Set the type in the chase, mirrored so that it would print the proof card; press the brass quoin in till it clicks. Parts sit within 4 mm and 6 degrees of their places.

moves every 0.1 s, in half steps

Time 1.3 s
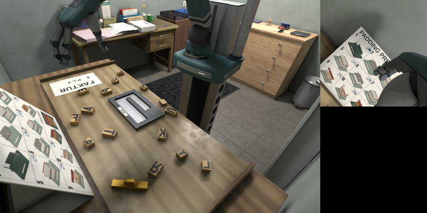C538 R452545362501600499434500425096t515488623i521606624m504606625e526488454

hold
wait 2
R500502500e500492500
Re498486499
Re498484499
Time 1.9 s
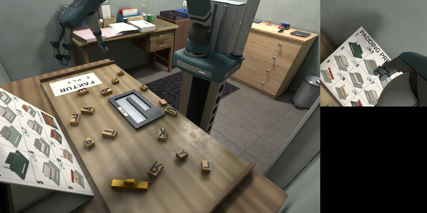C538 R452546362501600499434500425096t515488623i521606624m504606625e526486454

Re498482499
Re498480499
Re498476499
Re497474498
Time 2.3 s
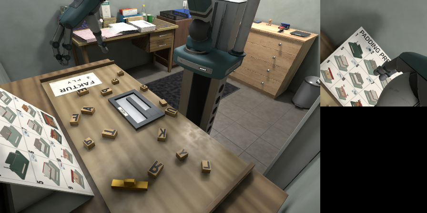C538 R452546362501600499434500425096t515488623i521606624m504606625e525482453

Re498470496
Re496468495
Re496466495
Re495466494
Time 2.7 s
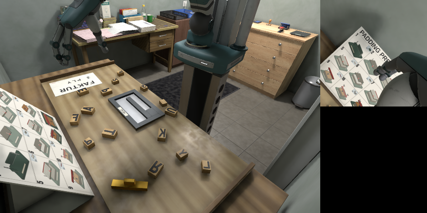C538 R452546362501600499434500425096t515488623i521606624m504606625e525475452

Re495464494
Re493464493
R500502500e493464493
Re491464492
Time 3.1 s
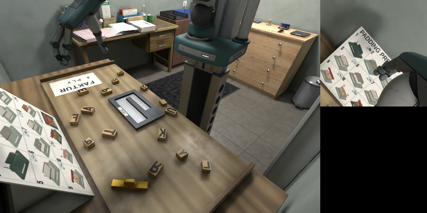C538 R452546362501600499434500425096t515488623i521606624m504606625e523467451

Re491464492
Re492466490
Re492468490
Re492468490
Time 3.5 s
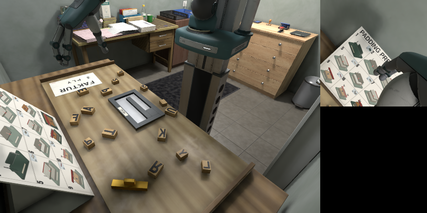C538 R452546362501600499434500425096t515488623i521606624m504606625e521460449

Re491468489
Re491468489
Re491468489
Re489468488
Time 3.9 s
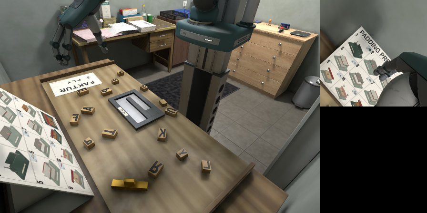C538 R452546362501600499434500425096t515488623i521606624m504606625e519453446

Re489470488
Re489470488
Re489470488
R500498500e489470488
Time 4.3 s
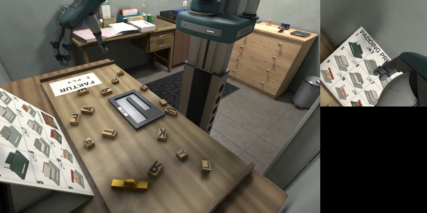C538 R452546362501600499434500425096t515488623i521606624m504606625e517446443

Re491476489
Re491480492
Re493484493
Re495486494
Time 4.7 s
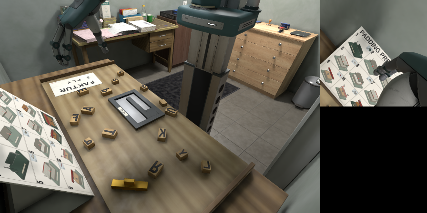C538 R452546362501600499434500425096t515488623i521606624m504606625e515442441

R499498502e496488495
Re498490496
R500498500
hold
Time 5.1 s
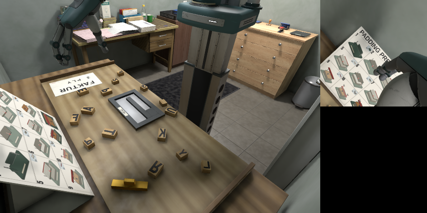C538 R452546363501600499434500425096t515488623i521606624m504606625e514440440

Re498496499
hold
hold
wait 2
Rm500499500
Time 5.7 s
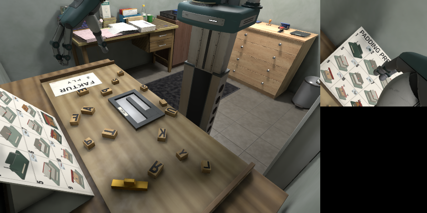C538 R452546362501600499434500425096t515488623i521606624m504606625e514440440

Ri498500500m500488501
Ri496500500m500457488
Ri495500500m501442464
Rm502455454
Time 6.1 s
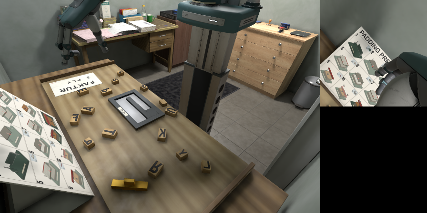C538 R452546362501600499434500425077t515488623i517605624m505555604e514440440

Ri498500500m502478464
Rm501495484
Rm500498493
Rm500499495
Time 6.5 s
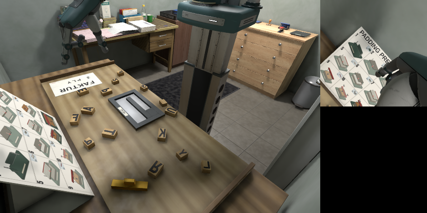C538 R452546362501600499434500425072t515488623i516605624m506544577e514440440

R504504501496500502500t500510501i499489501
R514510500488502507500t500512501
R530522499476504510500t500514501i500487501
R544534499463506516500t500512500i500488500
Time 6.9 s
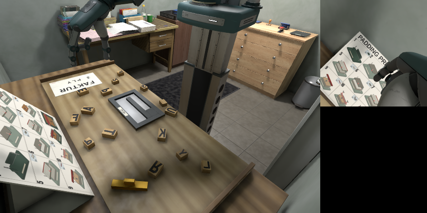C538 R456549362494599487432486428052t515501624i515592625m506543574e515439440

R560548497454508514500t500513500i500487500
R573562497449508511500t500504500i500499500
R581576495450506502500t501513500i501489500m500500499
R586584491460504492500t500503500i500496500m500501500
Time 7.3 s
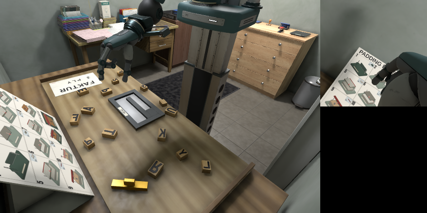C538 R471563360488588454430460441035t516512625i516581626m506543574e514445432

R587590490469502481500t500503500
R586592488480502472500t500509499i500490499m500500499
R584594490491502467500t501526495i502474494m500500497
R583592489500502464500t499500500i500502500m500499500
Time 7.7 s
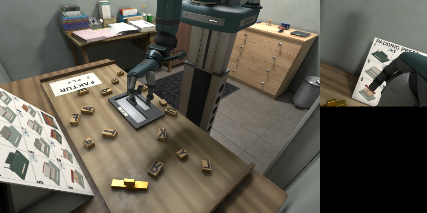C538 R490582358505582444421469447011t516528623i516563623m506544572e514461419

R582592491505502465500t499492501m500500501
R581594492505502465500t499485502m500500502
R575592493504504466500
R569586494502504472500
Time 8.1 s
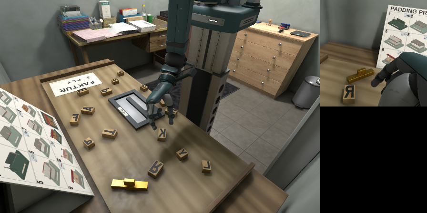C538 R507602356525580446415491448032t515515624i515579625m506543574e519475409

R560574497500502478500
R543552498501502484500
R524532500501502491500
R510512500
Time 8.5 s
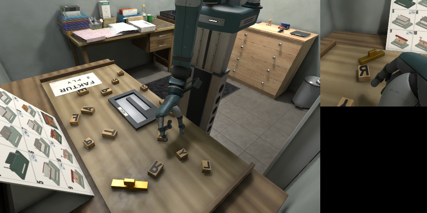C538 R516613356532577446414500449032t515514624i515579625m506543574e523485404

hold
R500498500500500500500
hold
R506504492t500506500i500495500
R517512475498496499500
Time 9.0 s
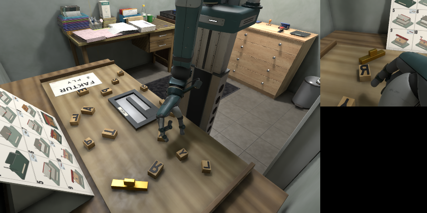C538 R516613355533577445414500449031t515515624i515579625m506543574e524486404

R525522464497494498500i500495500
R527532465498494499500t500504500i500495500
R520536470498494499500t500504500i500495500
R516536477t500504500i500495500
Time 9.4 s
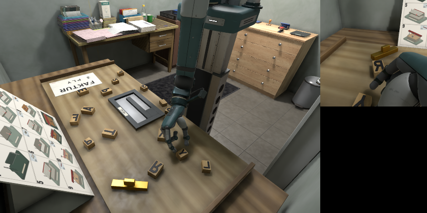C538 R521619348536576446416500445022t515521625i515572625m506543574e527493401

R510528485500498500500t500504500i500495500
Rt500505500i500495500
R501502498t500502500i500498500
R500500500500500500500t500505499i500495499m500500498
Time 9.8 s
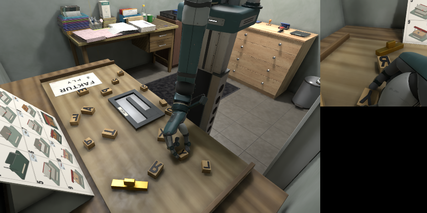C538 R523623346536576446417500444018t515524625i515570626m506543574e528497401

Rt501506498i501494498m500500497
Rt501508498i501491498m500500497
Rm500500497
Rt500508499i500492499m500500497
R500498500505496503500m500500497
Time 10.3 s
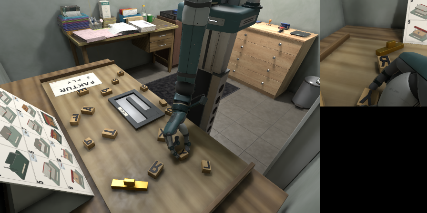C538 R523623346536576447417500444017t515524624i515569626m506544569e529497401

R499498497512490511500m500500497
R501498496520482516500
R502498494526474523500m500500497
R502498494527470524500
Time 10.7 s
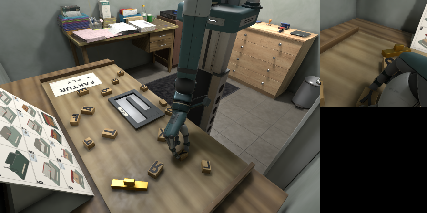C538 R523623345532588465427499432017t515524625i515568626m506544566e529492401

R505498493526466525500
R505498493524464526500
R503498495521462526500
R503498495518462527500
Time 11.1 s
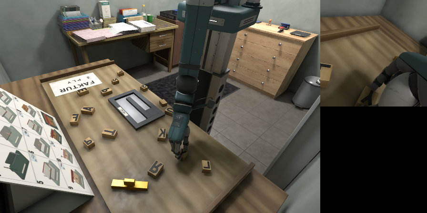C538 R523623345520597488448500415017t515524625i515568626m506544565e530488402

R503500495515462527500
R505500496512460528500
R506500499511460527500
R503484502507464525500
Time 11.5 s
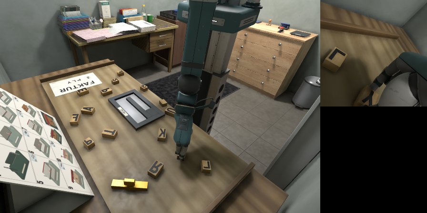C538 R523623345502600500475500403017t515524625i515568626m506544565e532487401

R497452508501472523500
R491438520496474524500
R481456538492466533500
R476480549494460540500
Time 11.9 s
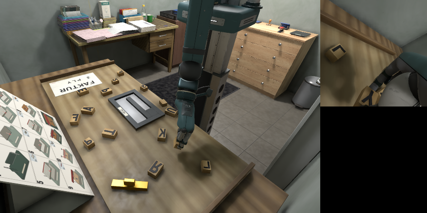C538 R520612351480598494500494400017t515524625i515569626m506544565e532477404

R472492551502458543500
R470496550513458541500
R470496550524458536500
R473496547535460531500
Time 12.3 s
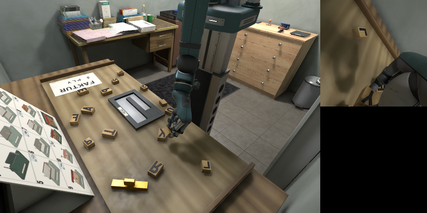C538 R514611360457590494527506404017t515524625i515569626m506544565e529474406

R473498542543460522500
R474498538549462514500
R476498535550462508500
R476498535548460504500
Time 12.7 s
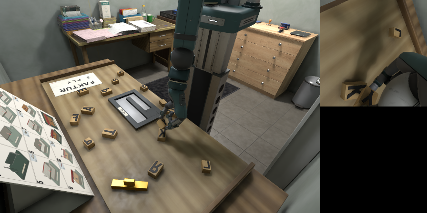C538 R507610370445583510554544428017t515524625i515569626m506544565e527469408

R475500536546458500500
R474500541543456498500
R475500543539454496500t499508498i502492498m500501499
R474502548533452494500
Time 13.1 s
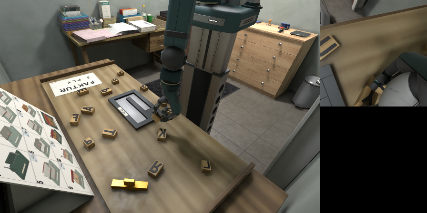C538 R503610378442580516570559461017t515524625i515569626m506544565e523470410

R473502550530452492500
R472502551525450488500
R473502550521450488500
R474502552519452484500
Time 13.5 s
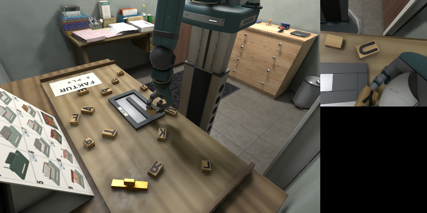C538 R496611390444582508583556506018t513524624i516568625m506545564e518471411

R474502552518452481500
R475504551517454478500
R476506549515456474500t502508499
R476506549512458472500
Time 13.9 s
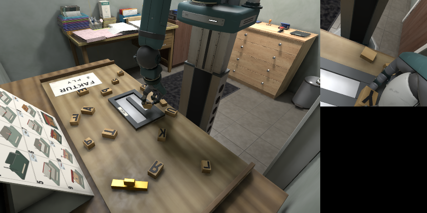C538 R491612401458591501583538541018t514524624i516568625m506545564e510473415

R477504547510460471500
R482504541508466471500
R487506530506476477500
R490504518503484485500
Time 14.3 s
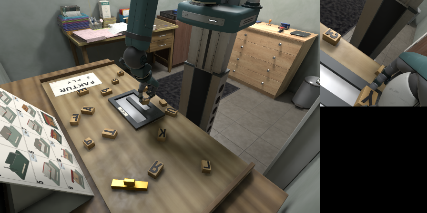C538 R487613409474597499578522559018t514524625i516568625m506545564e502476418

hold
hold
hold
hold
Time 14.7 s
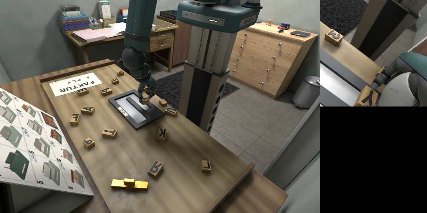C538 R487614410477597498576519562018t514524625i516568625m506545564e501477419

hold
R502512501501504503500
R505522503501508506500
R503524502
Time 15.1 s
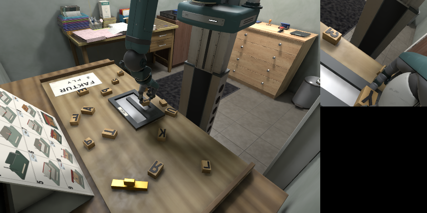C538 R488616410475597499578520560018t514524625i516568625m506545564e501479418

R502518501
R503510502
R507504505
R505500503501500498500
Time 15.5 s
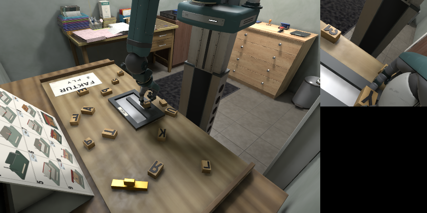C538 R489619411475597500578521559018t514523625i516568625m506545564e501480417

R500500500505500496500
R497504498513500492500
R496506495519500486500
R495508494519500486500
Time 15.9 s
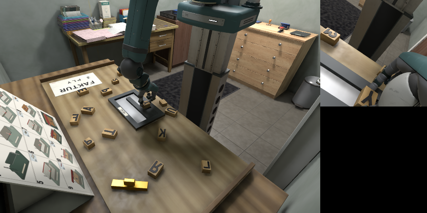C538 R488620410482598509579509561018t514523625i516568625m506545564e501485416

R495508494515500489500
R499506494509500494500t502509499i500494499
R503502492506500499500
R507500490
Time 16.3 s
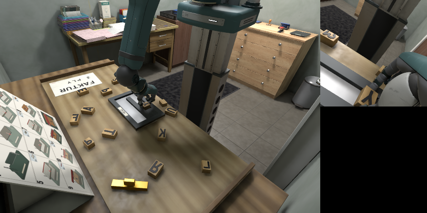C538 R488620409486598516579502561018t515524625i515569626m506545564e500492415

R508502491502500501500
R505504496
R500506500
hold
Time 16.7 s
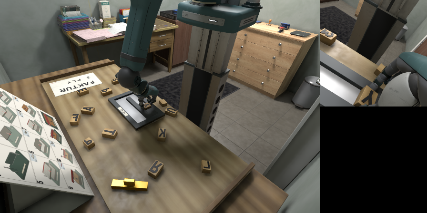C538 R489621408485598517579502561018t515524625i515568626m506545564e502493414

hold
R499502502t500504499i500496499
Rt499500500i501500500
R500500500t500498500i500502500
R500498500t500496500i500505500
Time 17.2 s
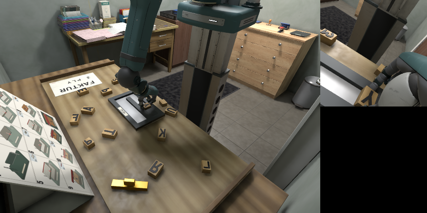C538 R489621408485598516579502561020t515523625i515570626m506545564e501493414

R500496500t501490500i500510500m500499503
R500490500t500490499i500510500m500499506
R502472497499502504500t500494499i500506500m500499507
R507458490498506511500m500500506
